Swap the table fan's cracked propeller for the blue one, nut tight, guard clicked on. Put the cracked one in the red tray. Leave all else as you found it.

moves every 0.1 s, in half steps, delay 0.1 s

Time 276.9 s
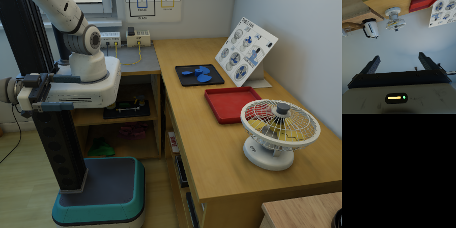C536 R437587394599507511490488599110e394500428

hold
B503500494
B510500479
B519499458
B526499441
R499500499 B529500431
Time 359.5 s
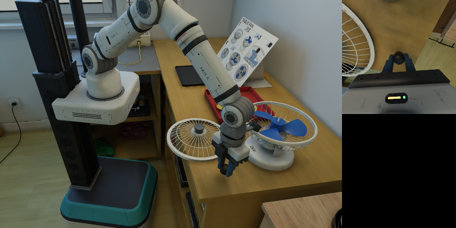C536 R548646379500600500554500416029e489532430

R499396501500480500500
R500396500500480500500
R504398502500480500500
R518404511501474501500
R537416523501466501500
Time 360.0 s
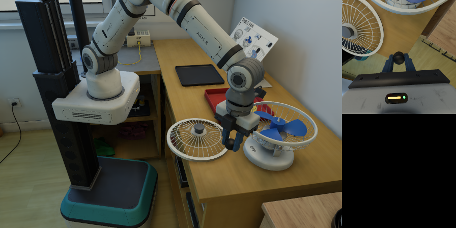C536 R548618380501600500569499428029e483523437

R561446536500460500500
R579476547500458500500
R590496553500456500500
R591500554500456500500
R588500554501456499500
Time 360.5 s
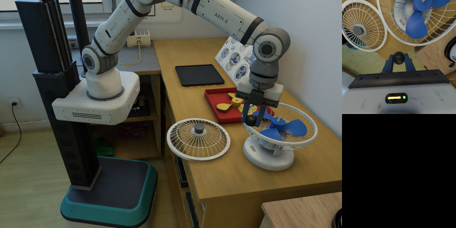C536 R567608391500600500591500459029e493528442

R587500553501456499500
R586502551501458499500
R582502550499462499500
R562510538499468499500
R540520526500478500500
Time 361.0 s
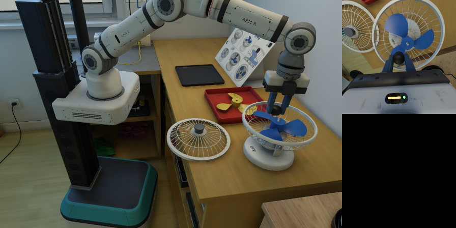C536 R589608405500600500600500496029e507541446

R521528511501486499500
R510528505501492499500
R501518501
hold
hold
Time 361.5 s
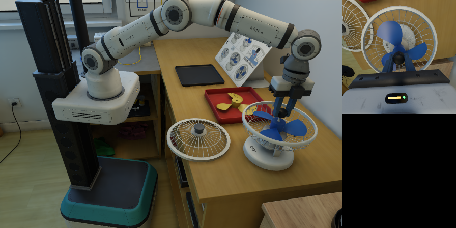C536 R594615408500600501600500506029e510544446

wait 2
R499500501
R499504501
R500508500
R500512500
R500512500
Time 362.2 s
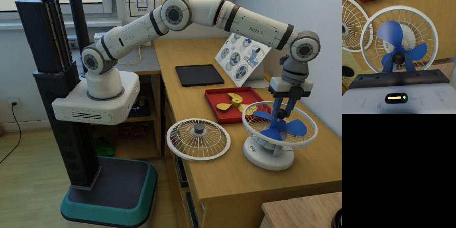C536 R594616408500600500600500506029e510545446

R499512501
R500512500
R500510500
R499510501
R500498500
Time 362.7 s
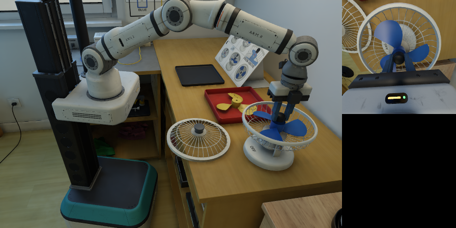C536 R594619408500600500600500506029e510545446

hold
hold
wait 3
R499500501500544500500
R499500501499590501500
R499500501499610501500
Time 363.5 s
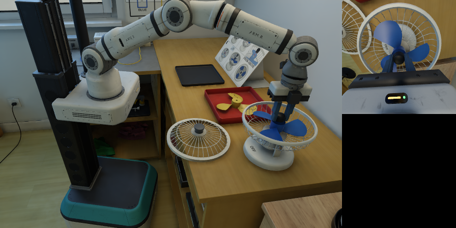C536 R594619408500600500599500484029e510545446

R500500500499612501500
R500500500499612501500
R500500500499612501500
R500500500500612500500
R500500500499612499500
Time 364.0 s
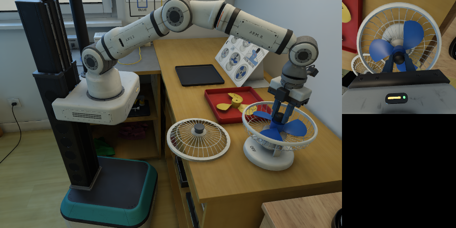C536 R593619408500600500537500407029e510545446

R500500500499612499500
R501500499499612501500
R501500499499612501500
R501500499497612500500
R501500499497612500500
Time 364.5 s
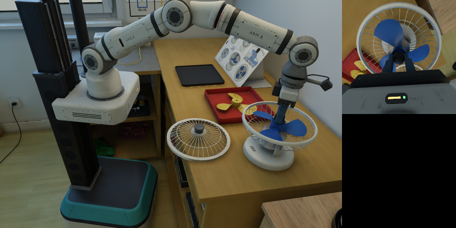C536 R593619408500600501439500421029e510545446

R500500497497612500500
R500500497499612501500
R500500497499612501500
R500500497499612501500
R500500497499612501500
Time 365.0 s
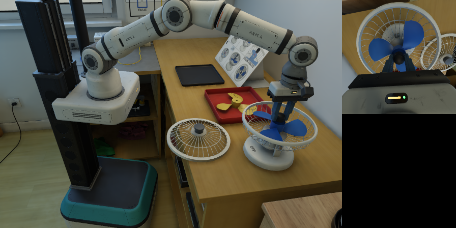C536 R594619408500600501401500512029e510545446

R499500499499612501500
R497500497499612501500
R497500497499612501500
R497500497499612501500
R497500497499612501500
